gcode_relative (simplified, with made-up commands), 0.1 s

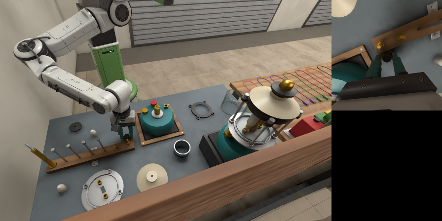R 706 -175 42, 14 -7 -99, -43 -90 0, 33. Base. Camera 1107 -257 637, -54 39 -75, 55 83 4

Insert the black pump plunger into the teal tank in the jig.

G91 G1 X0.0 Y0.0 Z-0.6
